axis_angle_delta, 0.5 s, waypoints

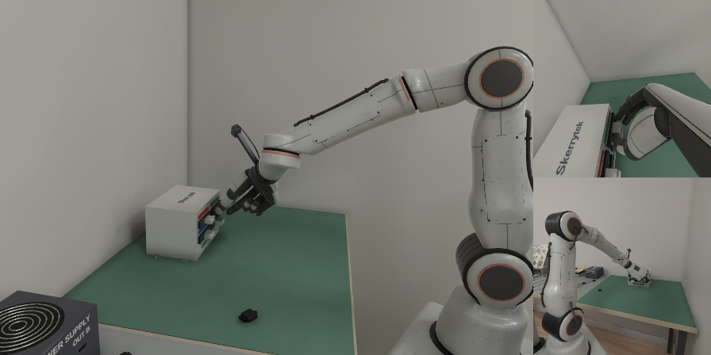R 680 118 894, 60 31 -74, 31 -94 -15, 37, tips 20 37 176, 33 96 178, 9 96 178, -14 57 94, -30 55 84. Base. Camera -5 792 1251, 61 -75 -27, -77 -64 6

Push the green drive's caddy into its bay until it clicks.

position: 1.4 0.9 0.1; rotation: 0.16 -0.98 0.08 0.2; gripper: 3.8; thumb: 0.4 -0.1 0.1; index: 0.0 0.1 0.1; middle: 0.0 0.0 0.0; ring: 0.0 0.0 0.0; little: 0.0 0.0 0.0
base: 0.0 0.0 0.0
